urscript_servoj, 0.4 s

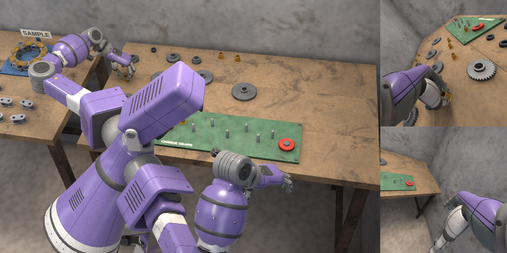R joints 83 104 9 118 112 -101 30, 320 -364 307, 0 0 -100, 100 0 0, 96, tips 15 -12 123, 21 106 124, 4 106 125, -13 107 122. L joints 113 123 -86 94 130 -67 -70, 262 567 27, 0 0 -100, -85 52 0, 10, tips 15 -35 124, 24 -59 125, 6 -61 125, -10 -40 62. Torso joints 293. Base. Camera -134 -956 1390, 27 61 -74, 88 -47 -6
servoj([1.4415, 1.8141, 0.1604, 2.0535, 1.9527, -1.7601, 0.5158]) # right
rq_move(0) # right
set_thumb([0.015, -0.012, 0.123]) # right
set_index([0.021, 0.106, 0.124]) # right
set_middle([0.004, 0.106, 0.125]) # right
set_ring([-0.013, 0.107, 0.122]) # right
servoj([1.9803, 2.1543, -1.5072, 1.6492, 2.2731, -1.1765, -1.2131]) # left
rq_move(229) # left
set_thumb([0.015, -0.035, 0.124]) # left
set_index([0.024, -0.059, 0.125]) # left
set_middle([0.006, -0.061, 0.125]) # left
set_ring([-0.010, -0.040, 0.062]) # left
set_torso([0.293])
set_base([0.000, 0.000, 0.0000])

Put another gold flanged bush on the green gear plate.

servoj([1.4428, 1.8126, 0.1590, 2.0536, 1.9517, -1.7609, 0.5158]) # right
servoj([1.9533, 2.1697, -1.3727, 1.6778, 2.2709, -1.2561, -1.1325]) # left
rq_move(255) # left
set_thumb([0.015, -0.046, 0.120]) # left
set_index([0.023, -0.054, 0.124]) # left
set_middle([0.006, -0.055, 0.122]) # left
set_ring([-0.010, -0.042, 0.057]) # left
